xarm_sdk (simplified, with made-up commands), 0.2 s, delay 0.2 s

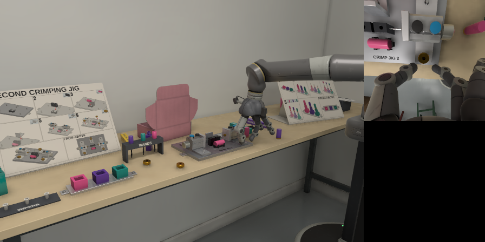R 515 -312 896, 0 -13 -99, -100 -2 0, 35, tips 0 -29 175, 30 123 158, 0 29 178, -30 125 157. Base. Camera 1395 465 1283, -55 -79 -27, -82 57 0
arm.set_servo_cartesian([515.1, -311.8, 896.1, 179.9, -7.5, -89.1])
arm.set_gripper_position(197)
arm.move_thumb(0.0, -29.5, 175.5)
arm.move_index(30.3, 123.2, 158.4)
arm.move_middle(0.0, 29.2, 178.1)
arm.move_ring(-30.3, 124.7, 156.9)
base.move(0.0, 0.0, 0.0)

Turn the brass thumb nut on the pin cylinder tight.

arm.set_servo_cartesian([526.4, -357.3, 895.7, 179.9, -7.2, -89.3])
arm.set_gripper_position(184)
arm.move_thumb(0.0, -28.9, 175.4)
arm.move_index(30.3, 124.6, 157.3)
arm.move_middle(0.0, 26.8, 177.7)
arm.move_ring(-30.3, 125.1, 157.2)
base.move(0.4, 0.0, 0.0)
